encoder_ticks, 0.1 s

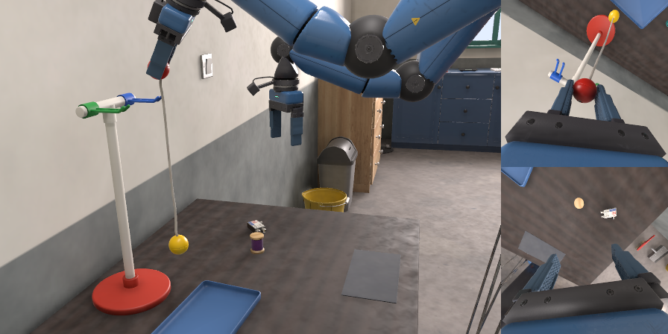R joints -1 27 85 1 -111 141, 592 -207 308, 2 1 -100, 64 -77 1, 94. L joints -4 51 76 6 -95 18, 775 142 526, 51 -14 -85, -14 96 -24, 40. Torso joints 830. Base. Camera 394 978 597, 23 -93 -29, -97 -23 -4
2042,2357,3010,2054,789,3651,94,1998,2627,2914,2112,962,2258,40,830,0,0,2048

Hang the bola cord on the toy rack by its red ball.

2044,2353,3017,2055,787,3649,94,1995,2625,2923,2109,958,2260,28,830,16,21,2048
